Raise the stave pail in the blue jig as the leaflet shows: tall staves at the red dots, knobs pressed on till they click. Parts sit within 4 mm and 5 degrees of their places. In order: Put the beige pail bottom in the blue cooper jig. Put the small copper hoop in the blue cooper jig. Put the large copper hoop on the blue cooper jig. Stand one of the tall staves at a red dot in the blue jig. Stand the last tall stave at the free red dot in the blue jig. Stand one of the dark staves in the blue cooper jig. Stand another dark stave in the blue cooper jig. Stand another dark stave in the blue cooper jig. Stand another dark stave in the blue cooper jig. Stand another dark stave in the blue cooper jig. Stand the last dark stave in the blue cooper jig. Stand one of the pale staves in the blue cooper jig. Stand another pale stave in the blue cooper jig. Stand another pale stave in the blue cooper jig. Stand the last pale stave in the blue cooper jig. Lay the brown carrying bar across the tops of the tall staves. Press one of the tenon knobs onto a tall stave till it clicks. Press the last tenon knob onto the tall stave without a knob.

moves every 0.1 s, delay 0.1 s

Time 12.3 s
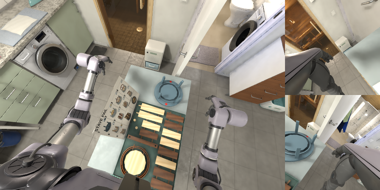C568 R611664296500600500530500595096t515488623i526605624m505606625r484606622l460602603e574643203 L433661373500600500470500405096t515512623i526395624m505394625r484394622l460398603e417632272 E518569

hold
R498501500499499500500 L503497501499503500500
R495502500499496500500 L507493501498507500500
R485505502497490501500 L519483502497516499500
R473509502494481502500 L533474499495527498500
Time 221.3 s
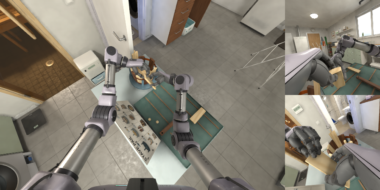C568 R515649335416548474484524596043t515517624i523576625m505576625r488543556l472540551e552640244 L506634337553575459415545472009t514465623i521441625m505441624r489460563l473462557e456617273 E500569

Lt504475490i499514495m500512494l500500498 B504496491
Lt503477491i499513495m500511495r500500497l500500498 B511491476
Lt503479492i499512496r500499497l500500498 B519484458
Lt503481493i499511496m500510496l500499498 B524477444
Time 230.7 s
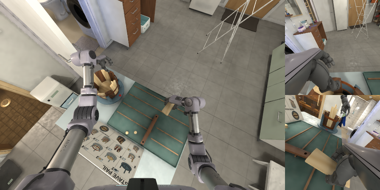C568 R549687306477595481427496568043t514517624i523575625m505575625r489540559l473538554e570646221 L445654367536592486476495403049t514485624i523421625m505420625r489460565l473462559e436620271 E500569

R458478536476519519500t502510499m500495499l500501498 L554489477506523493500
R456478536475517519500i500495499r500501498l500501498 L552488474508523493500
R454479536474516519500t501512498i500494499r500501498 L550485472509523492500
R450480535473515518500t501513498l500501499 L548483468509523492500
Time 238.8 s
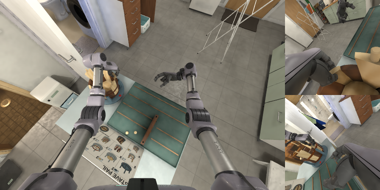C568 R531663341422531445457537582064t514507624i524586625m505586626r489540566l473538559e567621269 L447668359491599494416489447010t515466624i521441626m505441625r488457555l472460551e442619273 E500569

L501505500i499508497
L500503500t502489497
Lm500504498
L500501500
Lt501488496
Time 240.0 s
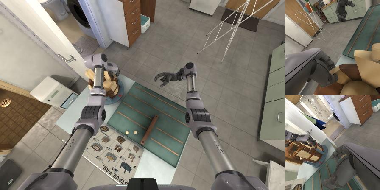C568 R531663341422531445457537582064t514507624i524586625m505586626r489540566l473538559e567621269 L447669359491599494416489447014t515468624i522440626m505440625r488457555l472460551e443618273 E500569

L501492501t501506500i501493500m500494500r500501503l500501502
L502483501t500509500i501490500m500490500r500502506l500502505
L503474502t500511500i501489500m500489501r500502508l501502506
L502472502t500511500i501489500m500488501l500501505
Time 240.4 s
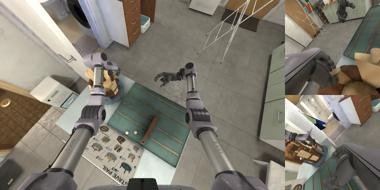C568 R531663341422531445457537582064t514507624i524586625m505586626r489540566l473538559e567621269 L447665359491599494416489447029t515475624i522431626m505432625r488459560l473462555e443618274 E500569

L501478501t500509500i501491500m500491500r500500504l500500503
L501489500t500505500l500500502
Lr500500502
hold
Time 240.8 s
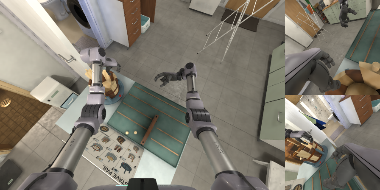C568 R531663341422531445457537582064t514507624i524586625m505586626r489540566l473538559e567621269 L448657360491599494416489447049t515485624i523421626m505421625r489459565l473462559e443617274 E500569

hold
hold
R500498500 L499498500
R500494500e500493501 L499494500e500494500
R500487500e500485501 L500487500e500486500
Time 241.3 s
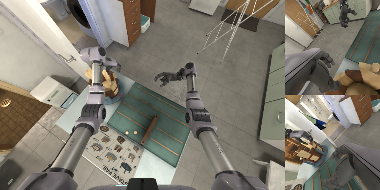C568 R531663341422531445457537582064t514507624i524586625m505586626r489540566l473538559e567621269 L448657360491599494416489447050t515486624i523421626m505421625r489460566l473462559e443616275 E500569

R500480500e500479501 L501480501e500480500
R500475500e500479499 L500476500e500478500
R500472499e501479498 L500472500e500476501
R500474500e500478499 L500474500e500477501
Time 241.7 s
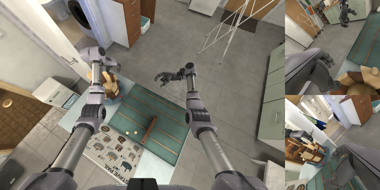C568 R531662341422531445457537582064t514507624i524586625m505586626r489540566l473538559e567620269 L448656360491599494416489447050t515486624i523421626m505421625r489460566l473462559e443615275 E500569

R500476500e500478500 L500475500e500477501
R500477500e500477501 L500477500e500478500
R500479500e500477501 L500479500e500478500
R500478500e500477501 L500479500e500478500
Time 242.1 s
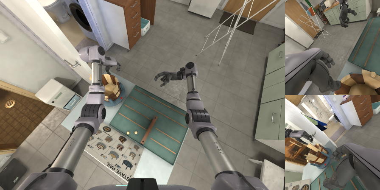C568 R531662341422531445457537582064t514507624i524586625m505586626r489540566l473538559e567621269 L448655360491599494416489447050t515486624i523421626m505421625r489460566l473462559e443615275 E500569

R500477500e500477501 L500478500e500478500
R500477500e500477500 L500476500e500477500
R500478500e500477501 L500477500e500477500
R500479500e500477501 L500479500e500478500
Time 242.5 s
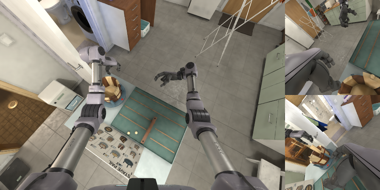C568 R531662341422531445457537582064t514507624i524586625m505586626r489540566l473538559e567621269 L448655360491599494416489447050t515486624i523421626m505421625r489460566l473462559e443615275 E500569

R500482500e500476502 L500483500e500478500
R500488500e499480503 L500489500e500483499
hold
hold
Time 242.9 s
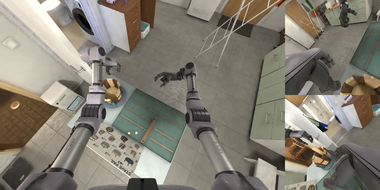C568 R531664341422531445457537582064t514507624i524586625m505586626r489540566l473538559e567621269 L448657360491599494416489447050t515486624i523421626m505421625r489460566l473462559e443617274 E500569

hold
hold
hold
L500499500 B499498498
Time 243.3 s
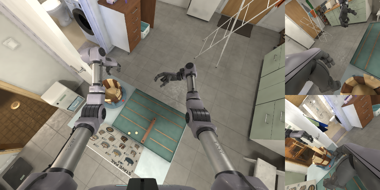C568 R531663341422531445457537582064t514507624i524586625m505586626r489540566l473538559e567621269 L448657360491599494416489447050t515486624i523421626m505421625r489460566l473462559e443617274 E500569

B496491488
B491478472
B486464455
B481452441
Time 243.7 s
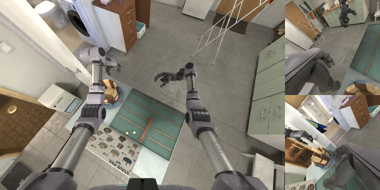C568 R530663341422531445457537582064t514507624i524586625m505586626r489540566l473538559e567621269 L448657360491599494416489447050t515486624i523421626m505421625r489460566l473462559e443617274 E500569

B478447434
B476445431
B477448434
B481456444
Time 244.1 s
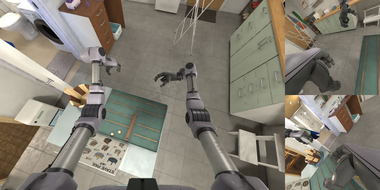C568 R531663341422531445457537582064t514507624i524586625m505586626r489540566l473538559e567621269 L449657360491599493416489447050t515486624i523421626m505421625r489460566l473462559e443617275 E500569

B486467459
B492481475
hold
hold
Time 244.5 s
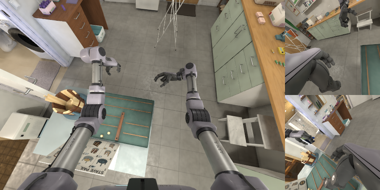C568 R531663341422531446457537582064t514507624i524586625m505586626r489540566l473538559e567621269 L449657360491599493416489447050t515486624i523421626m505421625r489460566l473462559e443617275 E500569

hold
hold
hold
hold
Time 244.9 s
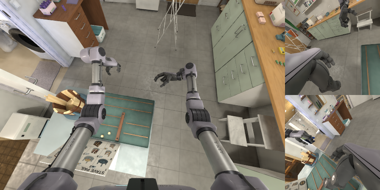C568 R531663341422531445457537582064t514507624i524586625m505586626r489540566l473538559e567621269 L448657360491599494416489447050t515486624i523421626m505421625r489460566l473462559e443617274 E500569

L500505497500501500500t500498500i500501500m500501500
L500514491500503500500t500495500i500505500m500504500
L500530480499507500500m500505500
L499544470499510500500t500496500i500502500m500502500
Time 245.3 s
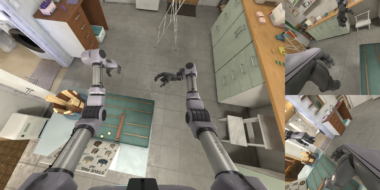C568 R531663341422531445457537582064t514507624i524586625m505586626r489540566l473538559e567621269 L448663356490599494414488451043t515482624i523424626m505424625r489460566l473462559e443621271 E500569

L500551463499511500500t501487498i500506499m500505499r500500498l500500498
L500553458500512500500t500499500i500501500m500501500r500501500l500500501
L500551455500513499500t500502500l500500501
L500550452499513499500t499506501r500500501
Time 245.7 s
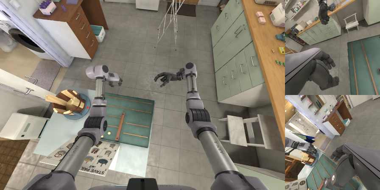C568 R531663341422531445457537582064t514507624i524586625m505586626r489540566l473538559e567621269 L448685339490599495406489467036t515478624i523427625m505426625r489460566l473462559e442632258 E500569

L500548451499513499500
L501545450500512498500
L501542448500512498500
L501540445500512498500
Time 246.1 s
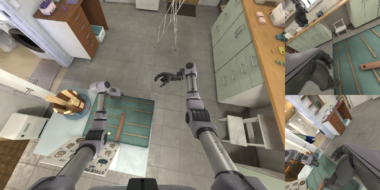C568 R531663341422531445457537582064t514507624i524586625m505586626r489540566l473538559e567621269 L448704318491600497402490484039t515480624i523426626m505426625r489460566l473462560e441642241 E500569

L501538443500513497500
L501535441500512497500
L501532441500512497500
L503529440500512496500
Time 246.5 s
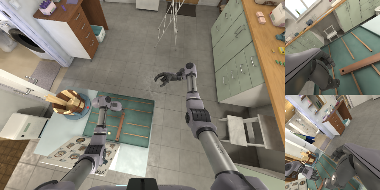C568 R531663341422531445457537582064t514507624i524586625m505586626r489540566l473538559e567621269 L449719294494600499400494502039t515480624i523426626m505426625r489460566l473462560e439647223 E500569

L503525440500512496500
L502520445501510496500
L501513462501507497500
L501507480
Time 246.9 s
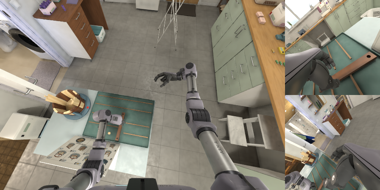C568 R531663341422531445457537582064t514507624i524586625m505586626r489540566l473538559e567621270 L450727272500600500401499516039t515480624i523426626m505426625r489460566l473462560e438648207 E500569

L500502494
L500501498499501500500
hold
hold
